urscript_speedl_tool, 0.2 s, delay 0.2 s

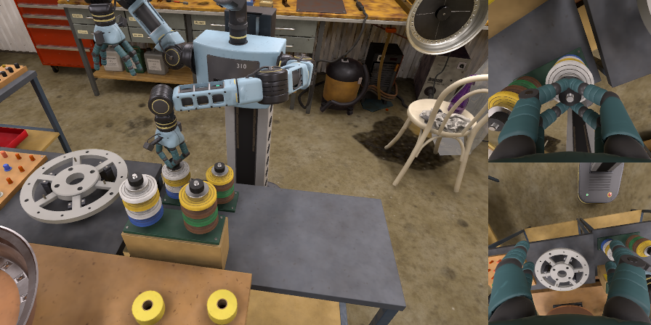R -400 442 949, 0 100 0, 96 0 -29, 112, tips 19 -66 131, 19 66 131, -19 66 131, -19 -66 131. L -218 661 741, 1 100 0, -83 1 56, 0, tips 20 5 126, 19 -6 128, -19 -7 128, -19 8 128. Base. Camera 1610, 0 67 74, 100 -1 0

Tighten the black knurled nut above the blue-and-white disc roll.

speedl(in_tool([0.000, 0.000, 0.000, 0.00, 0.00, 0.00]), a=5) # right
rq_move(0) # right
set_thumb([0.000, 0.000, 0.000]) # right
set_index([0.000, 0.000, 0.000]) # right
set_middle([0.000, 0.000, 0.000]) # right
set_ring([0.000, 0.000, 0.000]) # right
speedl(in_tool([-0.001, 0.002, -0.001, 0.00, -0.01, 1.93]), a=5) # left
rq_move(255) # left
set_thumb([0.000, 0.014, 0.015]) # left
set_index([0.000, -0.019, 0.027]) # left
set_middle([0.000, -0.020, 0.023]) # left
set_ring([0.000, 0.021, 0.027]) # left
set_base([0.000, 0.000, 0.00])
